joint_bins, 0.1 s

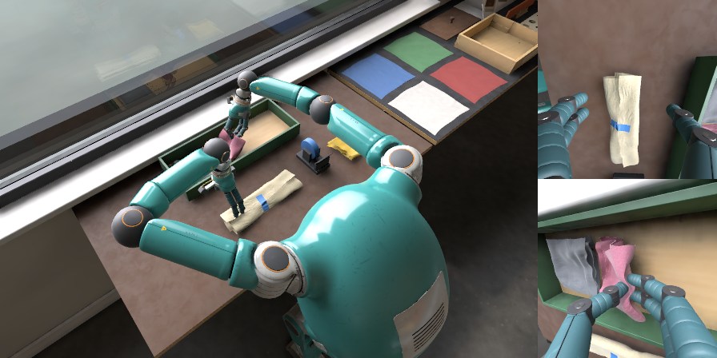R joints 110 32 -67 33 -77 81 -67, 695 -68 75, 0 37 -93, -1 -93 -37, 0, tips 0 -7 144, 12 7 146, -12 7 145. L joints 122 70 -83 122 -77 83 76, 426 141 134, -1 -1 -100, 100 -2 -1, 108, tips 0 63 146, 12 -62 147, -12 -62 147. Torso joints 376. Base. Camera -185 440 1119, 48 -37 -80, -63 -78 -2

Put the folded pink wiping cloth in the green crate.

128 127 125 127 125 129 128 0 128 128 128 128 128 128 128 128 128 128 128 128 128 128 128 128 218 128 128 128 128 128 128 128 128 128 128 128 128 128
